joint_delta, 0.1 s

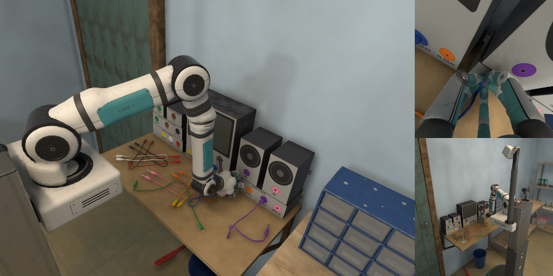R joints 23 65 110 -24 -54 110, 652 -159 61, 85 0 -52, -16 -95 -26, 16, tips 0 -15 147, 15 -5 147, 9 12 147, -10 15 148, -17 -6 148. Torso joints 894. Base. Camera -96 -623 853, 63 55 -55, 69 -72 7

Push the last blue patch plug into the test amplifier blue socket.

R503515497501459493505t500494500i505499500m503505500r498498497l499502497 B500500500
